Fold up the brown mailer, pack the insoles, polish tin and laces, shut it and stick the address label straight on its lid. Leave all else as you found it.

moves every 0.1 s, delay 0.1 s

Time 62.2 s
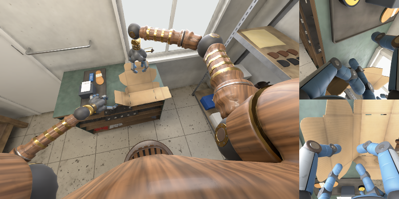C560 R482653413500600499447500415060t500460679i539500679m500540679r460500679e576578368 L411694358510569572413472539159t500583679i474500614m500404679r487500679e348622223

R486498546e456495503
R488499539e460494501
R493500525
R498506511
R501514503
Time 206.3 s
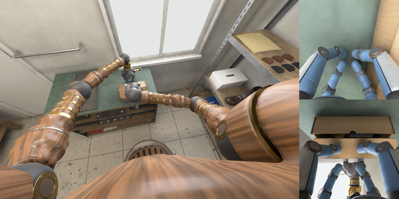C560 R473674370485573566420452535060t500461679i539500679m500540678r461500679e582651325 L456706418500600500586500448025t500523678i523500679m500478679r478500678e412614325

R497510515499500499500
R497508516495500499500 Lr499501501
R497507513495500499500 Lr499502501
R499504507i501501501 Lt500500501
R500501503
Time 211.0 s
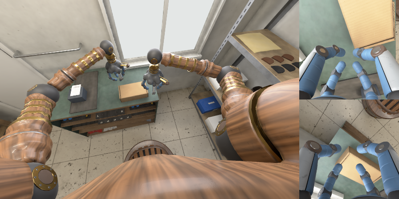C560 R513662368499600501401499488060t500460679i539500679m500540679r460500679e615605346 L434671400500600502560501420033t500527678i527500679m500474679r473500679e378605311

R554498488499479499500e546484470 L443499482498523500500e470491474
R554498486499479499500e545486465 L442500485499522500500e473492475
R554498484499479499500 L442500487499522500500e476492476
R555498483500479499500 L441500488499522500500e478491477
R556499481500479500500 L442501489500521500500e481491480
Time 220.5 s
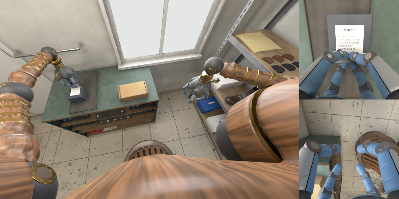C560 R581660348500600500448500415060t500460679i539500679m500540679r460500679e667581289 L338682389504598480446485417005t500513680i514500680m500488681r488500681e364591305

Lt500490495i488499493m500515492r515500492
Lt500488493i484499490m500518489r518500489
Li485499491
hold
Lr516500490
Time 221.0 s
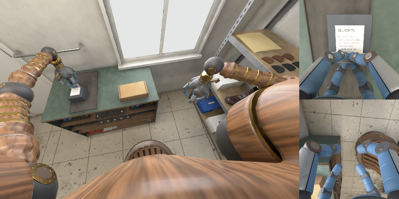C560 R581660348500600500448500415060t500460679i539500679m500540679r460500679e668581289 L338683389504598480446485417002t500512679i512500679m501490679r490500679e365592305

Lm499517490
L500498498
L500494496
L501489494
L501484491500501500500
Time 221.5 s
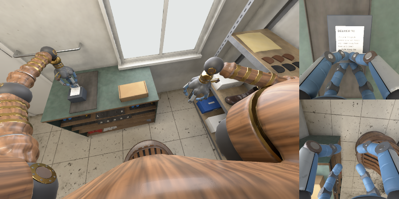C560 R581660347500600500448500415060t500460679i539500679m500540679r460500679e667581289 L338681388504598480446485417002t500512679i512500679m501490679r490500679e364591304

L501481488
L502479486500500499500
L503476483
L503467485
L504459488
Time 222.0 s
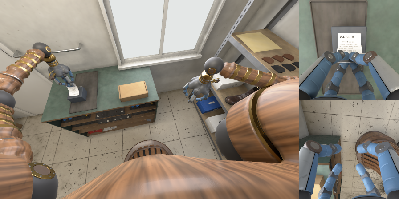C560 R581660348500600500448500415060t500460679i539500679m500540679r460500679e668581289 L339670382504598480446485417002t500512679i512500679m501490679r490500679e355588294

L513464492500495498500e493487492
L525475495501489496500e495494493
L539487498501484494500e498506494
L550496500501481492500e500515494
L553498501501479492500e501518494
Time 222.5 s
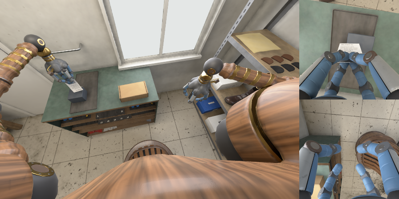C560 R581661348500600500448500415060t500460679i539500679m500540679r460500679e667582289 L353657379513598484461490408002t500512679i512500679m501490679r490500679e349585287

L553498501501479491500e502520494
L553499501500479490500e503520495
L552500500499479490500
L552499501498479490500
L552500501497479490500t500490494i487499492m498518489e507523497
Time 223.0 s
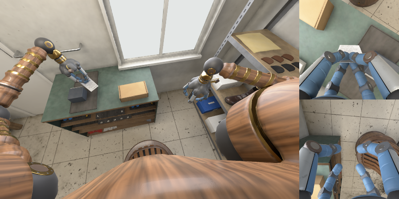C560 R581660348500600500448500415060t500460679i539500679m500540679r460500679e667582289 L382656381532594493499493400002t500512679i512500679m501490679r490500679e349595282

L552500501497480489500e507522496
L552501500497480489500e509525496
L552501500496480488500e511527497
L552501500495481488500e512527498
L552502501495482488500e513527498
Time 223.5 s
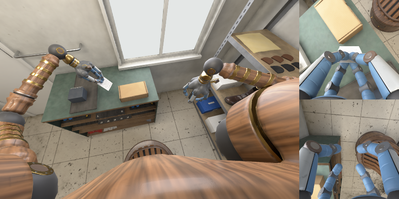C560 R581661348500600500448500415060t500460679i539500679m500540679r460500679e667582289 L414656382552585504537481409002t500512679i512501679m501490679r490501679e354611279

L552503501494482487500e514527498
L552503501493482487500
L552503500493483487500
L552504500493483487500e519529497
L551505500492484486500e520528497
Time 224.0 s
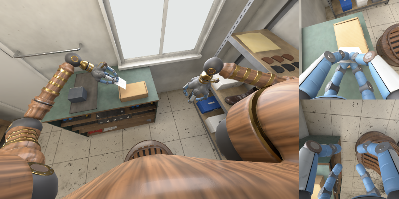C560 R581660348500600500448500415060t500460679i539500679m500540679r460500679e667582289 L441657383566574512556462427002t500512679i512501679m501490679r490501679e360623278

L548508501493487486500e523529497
L543514503496491487500e525530496
L532525503499495489500e525530493
L520532503501498491500e523527492
L508523501
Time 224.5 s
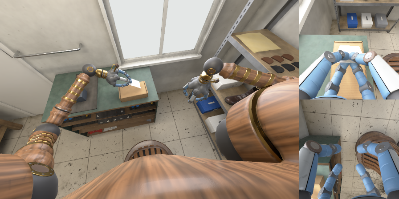C560 R581661348500600500448500415060t500460679i539500679m500540679r460500679e667582289 L464666385579559519557442441002t500512679i512501679m501490679r490501679e372638275

L501508499501500498500
hold
hold
hold
hold
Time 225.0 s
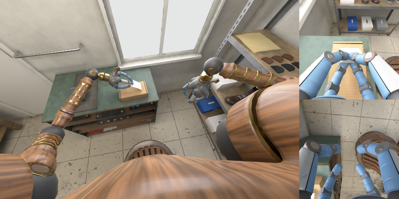C560 R581660348500600500448500415060t500460679i539500679m500540679r460500679e667582289 L465670386581556519555441441002t500512679i512501679m501490679r490501679e376643274

hold
hold
L499499499
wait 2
L494506498
L489512497500500501500
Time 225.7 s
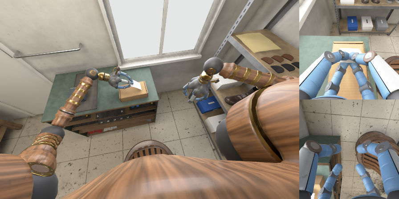C560 R581660348500600500448500415060t500460679i539500679m500540679r460500679e667582289 L465670386581556519555441441002t500512679i512501679m501490679r490501679e376642274

L487516497500500502500
L488518497500500502500t500490495i488499493m497518489r517501490
L489519496500500502500
L489518496499500502500e499500497
L489517496499500502500e498499498
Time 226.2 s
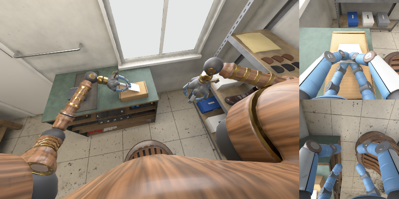C560 R581660348500600500448500415060t500460679i539500679m500540679r460500679e667582289 L458680385579559519557443441002t500512679i512501679m500490679r490501679e376645270

L490516497500500502500e499500499
L493514497500500502500
L495510498499500502500
L498505498
L499501499500500501500
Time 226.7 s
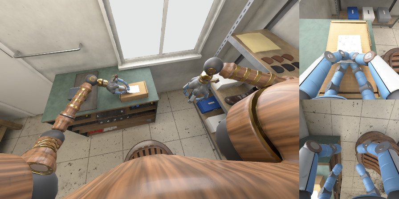C560 R581660348500600500448500415060t500460679i539500679m500540679r460500679e667582289 L455688384577561518559444442002t500512679i512501679m500490679r490501679e376645269

hold
hold
Lt500504500i503500500
Lm498511493r511500494
Lt500504500m498511494
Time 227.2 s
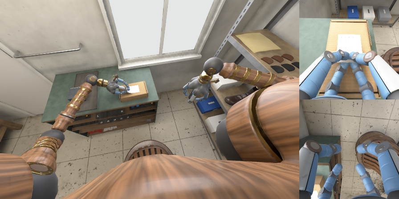C560 R581660348500600500448500415060t500460679i539500679m500540679r460500679e667582289 L454688384576562519559444442003t500514679i513502679m501491679r490502679e376645269

Lt500504500i503497500
Lt500505500i503495500
Lt500505500i503495500
Lt500505500i503495500
Lt500505500i503496500
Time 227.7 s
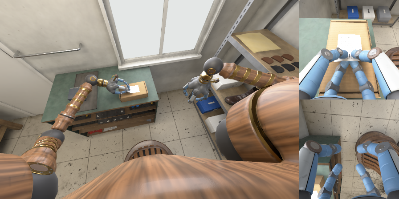C560 R581660348500600500448500415060t500460679i539500679m500540679r460500679e667582289 L454688384576562518559444442009t500522680i519500679m502493678r492504678e376645269

Lt500505500i503497500
Lt500505500i503499500
Lt500505500i503501500
Lt500505500i503503500
Lt500505500i503502500
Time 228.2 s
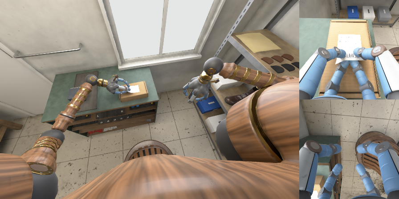C560 R581660348500600500448500415060t500460679i539500679m500540679r460500679e667582289 L454688384576562519559444442015t500529680i523499679m503494678r493505678e376645269

Lt500513500i507501500
Lt500513500i507500500
L500499499500500501500i507500499
L500498499499500506500i507500499
L501498499497500512500i507500499
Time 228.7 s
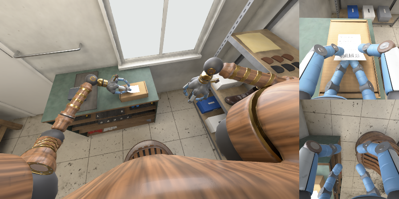C560 R581660348500600500448500415060t500460679i539500679m500540679r460500679e667582289 L454688384575563518560445442030t500544680i531500679m503494678r493505678e376645269

L503498499496500517500i508500500
L504497500496500520500i510500501
L504497500495500521500i508500501e493469535
L503498499495500521500t500500499e497468538
L504498500495500521500
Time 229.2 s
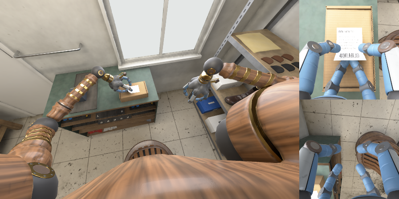C560 R581661348500600500448500415060t500460679i539500679m500540679r460500679e667582289 L455688384546588511577467446030t500544679i544500679m504494677r493505678e371629286

L504498500495500521500r507496496
L504499500495500521500
L503499500495500521500e518472540
L503500500495500521500
L504501500495500520500
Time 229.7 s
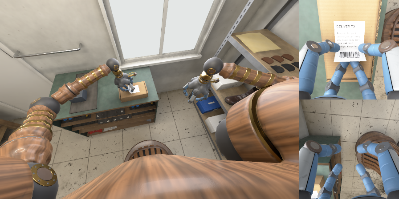C560 R581661348500600500448500415060t500460679i539500679m500540679r460500679e667582289 L456688384512599503585491448030t500544679i544500679m504495677r494506677e376617303

L504502500496500518500
L503503499496500515500e526484527
L501503499498500509500
hold
hold
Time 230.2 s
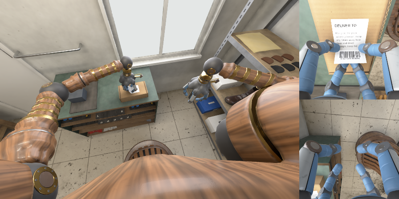C560 R581661348500600500448500415060t500460679i539500679m500540679r460500679e667582289 L456688384486599497585510448030t500544679i544500679m504495677r494506677e387608318

Li501499500
Li502499499
hold
L499502498i503499500
L499502498i503499501
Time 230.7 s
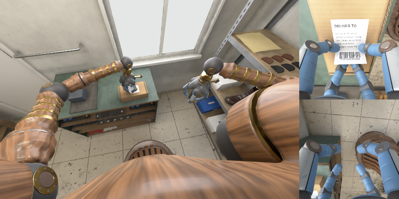C560 R581660348500600500448500415060t500460679i539500679m500540679r460500679e667582289 L456688384486599497585510448030t500544679i544500678m504495677r494506677e388608318

Li503499502
Li502500503
L498502499i500500502
Li500501502
L499503498i501500502
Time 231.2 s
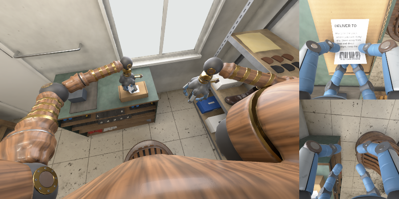C560 R581660348500600500448500415060t500460679i539500679m500540679r460500679e667582289 L456688384487599498585510448030t500544679i544500679m504495677r494506677e387608318

hold
Li503499502
Li504499502m496493501r493494501
Li506499501
Li507499501m497493501r493495501
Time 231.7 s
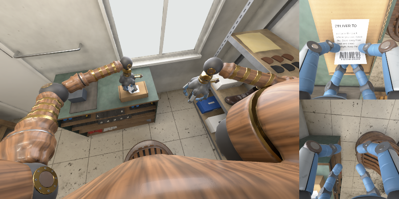C560 R581660348500600500448500415060t500460679i539500679m500540679r460500679e667582289 L456688384487599498585510448033t500544679i543500679m502492678r491503678e387608317

Li508499501m499493501r493498501
Li508498502m499493501r493499501
Lm499493500r493500500
Li508498503m500493500r493500500
Li506498503m500493500r493500500
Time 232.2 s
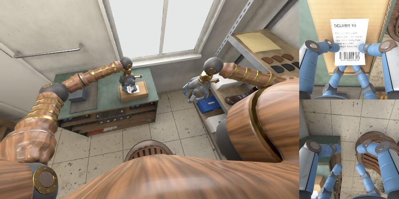C560 R581660348500600500448500415060t500460679i539500679m500540679r460500679e667582289 L456688384487599498585510448043t500544679i545500678m500482679r481500678e387608317

Li505499503m500493500r493500500
Li504499503m500493500r493500500
Lm500493500r493500500
Lm500493499r493500499
Li505500502m500493499r493500499
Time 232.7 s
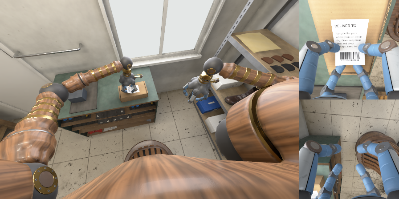C560 R581660348500600500448500415060t500460679i539500679m500540679r460500679e667582289 L456688384487599498585510448054t500544679i544500679m500471678r470500678e387608317

Li506500502m500493499r493500499
Li507500502m500491500r491500500
Li508500502m500490501r489500501
Lm500489501r489500501
Li509500502m500489501r488500501
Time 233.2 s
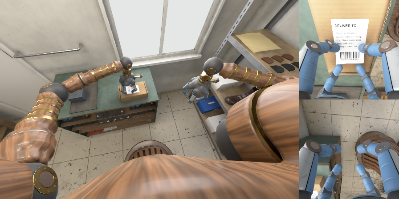C560 R581660348500600500448500415060t500460679i539500679m500540679r460500679e667582289 L456688384487599498585510448065t500544679i544500679m500460678r458500678e387608317

Lm500489501r488500501
Li509499502m500488501r488500501
Lm500488500r488500500
Li509499503m500489500
Li508498503
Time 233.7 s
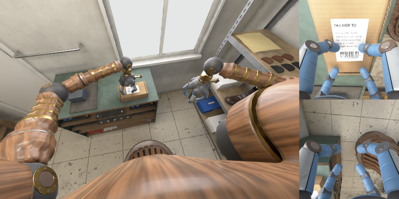C560 R581660348500600500448500415060t500460679i539500679m500540679r460500679e667582289 L456688384487599498585510448082t500544679i545500678m500443679r441500679e387608317

L499503499i506498503r498500500
L499502499t500502500i502500500m500503500r503500500
L499498499m500510500r509500500
L500493499499500500500i502500500m500512500r512500500
L506493499501500495500m500512500r512500500
L512497500503500491500t500497499i495500499m500503499r503500499
